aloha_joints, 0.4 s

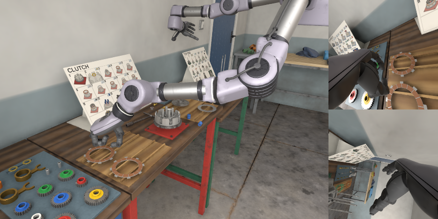R joints 71 -4 17 104 97 -152, 643 -365 338, -59 -67 -45, 68 -71 16, 96, tips 15 -12 123, 26 105 124, 5 106 125, -16 106 122, -40 102 103. L joints 2 41 73 25 -44 27, 460 623 85, 1 1 -100, -87 -49 -1, 12, tips 15 -27 108, 23 -66 110, 5 -43 74, -11 -40 66, -27 -38 59. Torso joints 599. Base. Camera -19 1049 492, 48 -78 -40, -84 -54 2
[0.031, 0.709, 1.282, 0.437, -0.771, 0.466, 0.13, 0.015, -0.027, 0.108, 0.023, -0.066, 0.110, 0.005, -0.043, 0.074, -0.011, -0.040, 0.066, -0.027, -0.038, 0.059, 1.247, -0.068, 0.295, 1.816, 1.686, -2.654, 1.00, 0.015, -0.012, 0.123, 0.026, 0.105, 0.124, 0.005, 0.106, 0.125, -0.016, 0.106, 0.122, -0.040, 0.102, 0.103, 0.599, 0.000, 0.000, 0.000]

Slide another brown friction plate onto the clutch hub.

[0.030, 0.646, 1.183, 0.454, -0.673, 0.358, 0.13, 0.015, -0.026, 0.108, 0.022, -0.066, 0.109, 0.005, -0.043, 0.074, -0.012, -0.041, 0.066, -0.027, -0.038, 0.059, 1.246, -0.068, 0.298, 1.816, 1.686, -2.656, 1.00, 0.015, -0.012, 0.123, 0.026, 0.105, 0.124, 0.005, 0.106, 0.125, -0.016, 0.106, 0.122, -0.040, 0.102, 0.103, 0.599, 0.000, 0.000, 0.000]
